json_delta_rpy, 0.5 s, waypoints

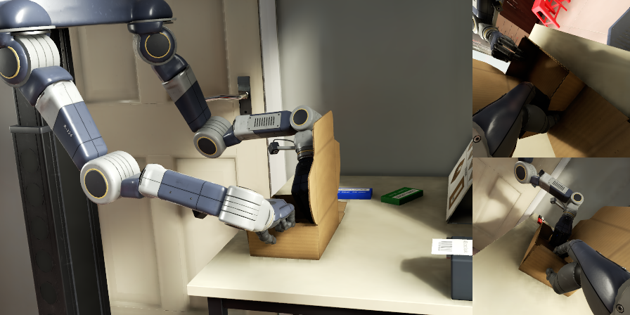R 513 -9 41, -6 46 -89, -14 88 46, 2, tips 17 46 118, 24 63 124, 7 63 124, -10 41 57, -21 41 52. L 502 220 21, 26 15 -95, -6 99 14, 0, tips 17 -39 124, 21 -54 126, 3 -49 122, -10 -40 66, -22 -39 60. Base. Camera 1125 -1114 498, -52 83 -21, 85 51 -7

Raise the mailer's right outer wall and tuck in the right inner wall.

{"right": {"position": {"x": -4.3, "y": 7.2, "z": -22.0}, "rotation": {"roll": -19.1, "pitch": -2.3, "yaw": 0.7}, "grip": 0.00, "thumb": {"thumb_x": 3.0, "thumb_y": 23.8, "thumb_z": -13.1}, "index": {"index_x": -3.5, "index_y": -19.4, "index_z": -7.6}, "middle": {"middle_x": -1.8, "middle_y": -18.3, "middle_z": -8.9}, "ring": {"ring_x": -0.1, "ring_y": 1.8, "ring_z": -1.0}, "little": {"little_x": -0.1, "little_y": 1.2, "little_z": -0.4}}, "left": {"position": {"x": -1.5, "y": -0.1, "z": -12.7}, "rotation": {"roll": -0.1, "pitch": 0.9, "yaw": 0.0}, "thumb": {"thumb_x": 0.4, "thumb_y": -15.8, "thumb_z": -6.1}, "index": {"index_x": 0.4, "index_y": -2.6, "index_z": 1.4}, "middle": {"middle_x": 1.0, "middle_y": 4.5, "middle_z": -2.2}, "ring": {"ring_x": 0.3, "ring_y": 0.3, "ring_z": 0.6}, "little": {"little_x": 0.6, "little_y": 0.1, "little_z": 0.8}}, "base": {"forward": 0.0, "left": 0.1, "turn_left": 0.0}}
